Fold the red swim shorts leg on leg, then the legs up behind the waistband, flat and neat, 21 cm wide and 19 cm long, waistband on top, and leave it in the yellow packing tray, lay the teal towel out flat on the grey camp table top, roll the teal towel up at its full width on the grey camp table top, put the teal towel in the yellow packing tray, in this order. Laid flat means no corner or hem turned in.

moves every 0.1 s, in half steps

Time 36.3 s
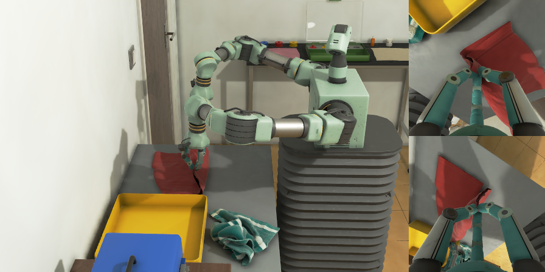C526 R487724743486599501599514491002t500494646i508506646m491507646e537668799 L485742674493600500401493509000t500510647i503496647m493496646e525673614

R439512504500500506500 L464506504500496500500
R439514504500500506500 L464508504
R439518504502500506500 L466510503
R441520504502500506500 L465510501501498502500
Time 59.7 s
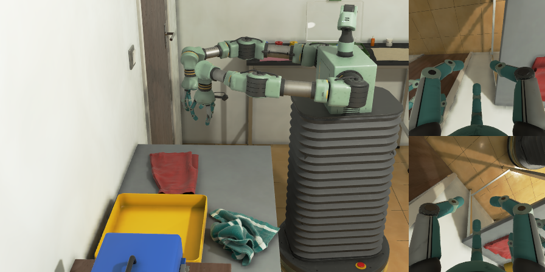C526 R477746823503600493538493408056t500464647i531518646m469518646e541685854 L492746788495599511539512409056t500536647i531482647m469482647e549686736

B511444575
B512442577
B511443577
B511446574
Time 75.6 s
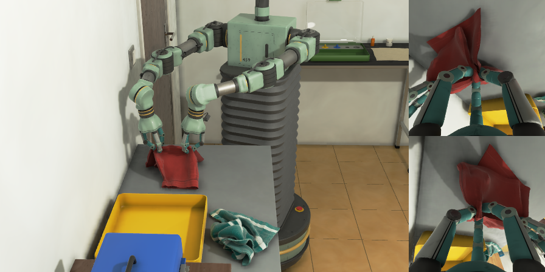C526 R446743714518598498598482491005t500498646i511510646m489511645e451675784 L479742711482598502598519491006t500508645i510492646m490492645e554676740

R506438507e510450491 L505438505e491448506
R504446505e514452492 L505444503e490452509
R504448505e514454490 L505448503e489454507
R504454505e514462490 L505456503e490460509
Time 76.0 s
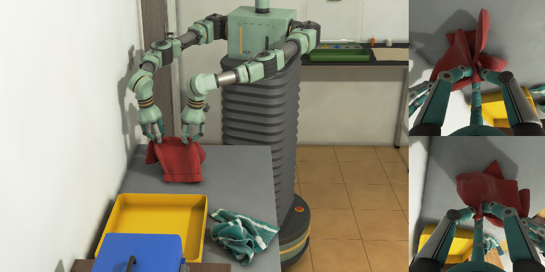C526 R446733714518598498598482491005t500498646i511510646m489511645e451666784 L479733711482598502598519491006t500508645i510492646m490492645e554666740

R505452505e512460491 L505454505e492460508
R505452505e514458490 L505450505e492458508
R504450505e514456490 L505448505e492456508
R504450505e514458490 L507450504e491458506
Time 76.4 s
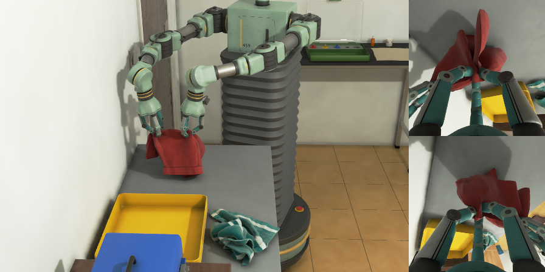C526 R446725714518598498598482491005t500498646i511510646m489511645e451658784 L478725711482598502598518491006t500508645i510492646m490492645e554658740

R505454505e514462490 L507454504e491462506
R505458505e514466492 L505458503e490464509
R505460505e514468490 L505460503e488466509
R504462505e514468492 L505462503e488468509
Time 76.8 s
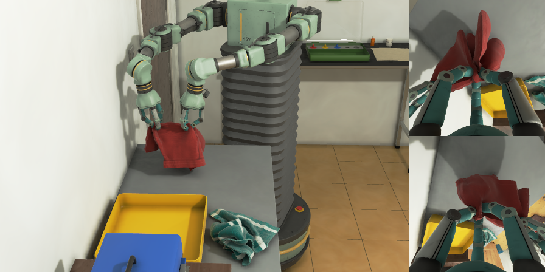C526 R446718714518598498598482491005t500498646i511510646m489511645e451651784 L479718711482598502598519491006t500508645i510492646m490492645e554651740

R504468507e514472490 L505468505e490472509
R506478507e516482489 L505478505e489482511
R506490507e516494491
hold
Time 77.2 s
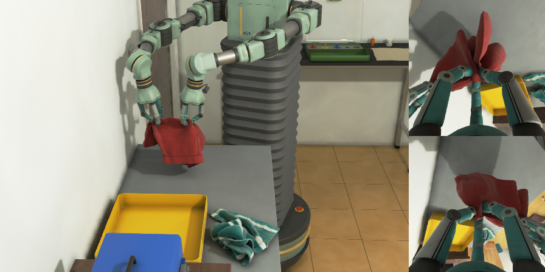C526 R446714714519598498598481491005t500498646i511510646m489511645e451646784 L478714711482598502598518491006t500508645i510492646m490492645e554647741

L507498502
hold
hold
hold
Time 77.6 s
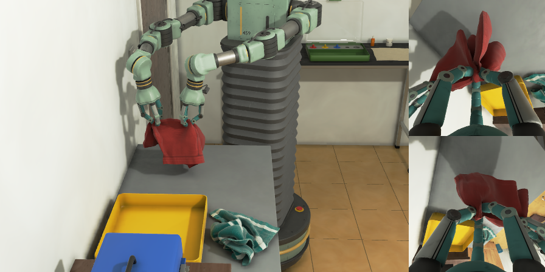C526 R446714714519598499598481491005t500498646i511510646m489511645e452646784 L479714711482598502598518491006t500508645i510492646m490492645e554647741

hold
L505494505
hold
hold
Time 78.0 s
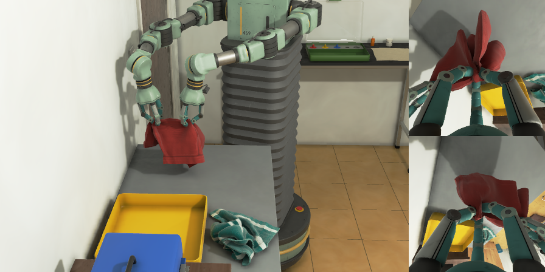C526 R446714714518598498598482491005t500498646i511510646m489511645e452646784 L479714711482598502598519491006t500508645i510492646m490492645e554647741

hold
hold
hold
hold
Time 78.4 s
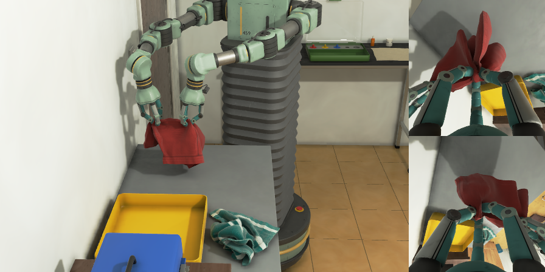C526 R446714714518598498598481491005t500498646i511510646m489511645e452646784 L478714711482598502598518491006t500508645i510492646m490492645e554647741

hold
hold
hold
hold
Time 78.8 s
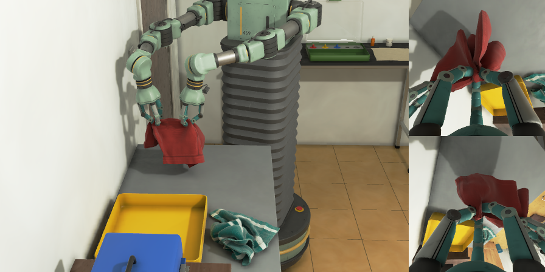C526 R446714714518598498598481491005t500498646i511510646m489511645e452646784 L478714711482598502598518491006t500508645i510492646m490492645e554647741

hold
hold
hold
hold
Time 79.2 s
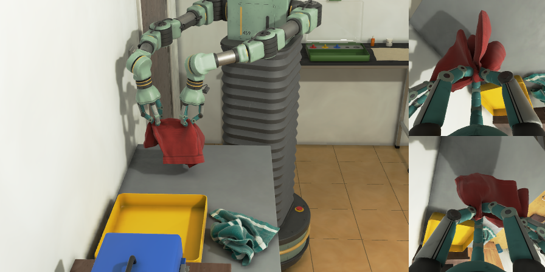C526 R446714714518598498598481491005t500498646i511510646m489511645e452646784 L478714711482598502598518491006t500508645i510492646m490492645e554647741

hold
hold
hold
hold
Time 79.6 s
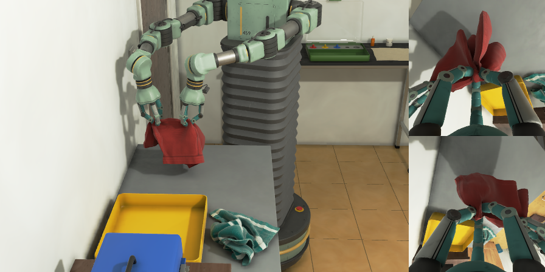C526 R446714714518598498598481491005t500498646i511510646m489511645e452646784 L478714711482598502598518491006t500508645i510492646m490492645e554647741

hold
hold
hold
hold
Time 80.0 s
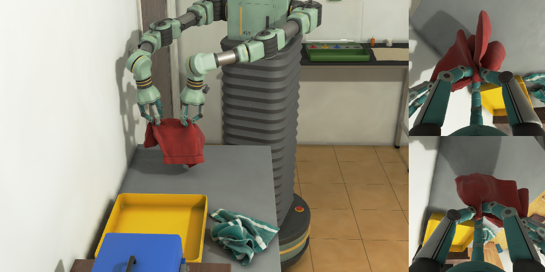C526 R446714714518598498598481491005t500498646i511510646m489511645e452646784 L478714711482598502598518491006t500508645i510492646m490492645e554647741

hold
hold
hold
B499502497
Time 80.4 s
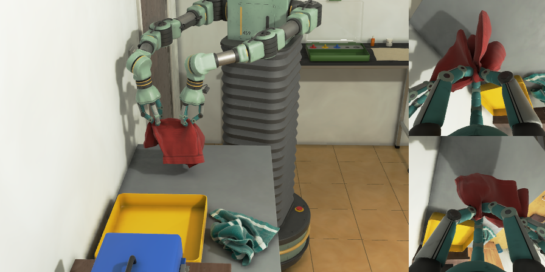C526 R446714714518598498598481491005t500498646i511510646m489511645e452646784 L478714711482598502598518491006t500508645i510492646m490492645e554647741

B497508488
B493516475
B490525462
B487533451
